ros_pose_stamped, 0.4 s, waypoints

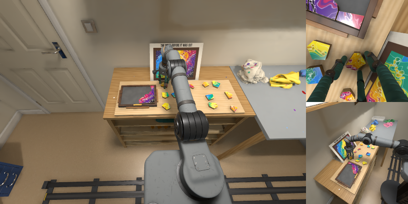R 739 55 39, 3 0 -100, 47 88 1, 59. Base. Camera 12 167 814, 58 -2 -82, -3 -100 0
pose: {position: {x: 0.7390, y: 0.0549, z: 0.0393}, orientation: {x: 0.245, y: 0.970, z: 0.003, w: 0.012}}
gripper: {position: 0.0588}
base: {forward: 0.0000, left: 0.0000, turn_left: 0.000}

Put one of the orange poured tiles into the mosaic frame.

pose: {position: {x: 0.7390, y: 0.0549, z: 0.0391}, orientation: {x: 0.244, y: 0.970, z: 0.003, w: 0.012}}
gripper: {position: 0.0384}
base: {forward: 0.0000, left: -0.0002, turn_left: 0.000}
